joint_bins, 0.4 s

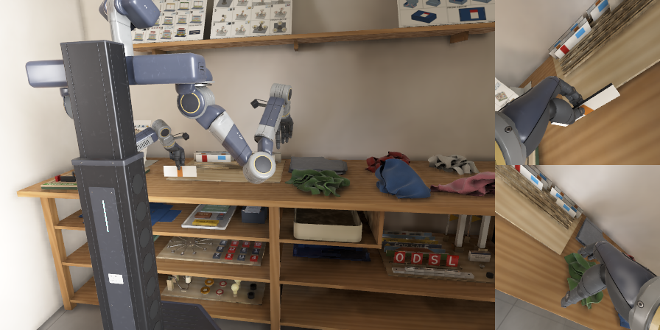R joints 94 47 -43 110 61 -103 -15, 352 -463 223, 0 0 -100, 100 0 0, 96, tips 15 -12 123, 21 106 124, 4 106 125, -13 107 122, -28 104 102. L joints 19 27 -60 103 -1 -88 42, 474 38 79, 1 0 -100, -100 4 -1, 1, tips 15 -39 124, 23 -55 126, 7 -55 125, -10 -41 57, -22 -41 52. Torso joints 556. Base. Camera -915 -560 477, 95 18 -26, 17 -98 -3

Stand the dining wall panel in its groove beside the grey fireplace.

128 128 128 128 128 128 128 255 128 128 128 128 128 128 128 128 128 128 128 128 128 128 128 126 130 130 130 130 125 128 0 128 128 128 128 128 128 128 128 128 127 127 127 128 128 128 128 128 128 128
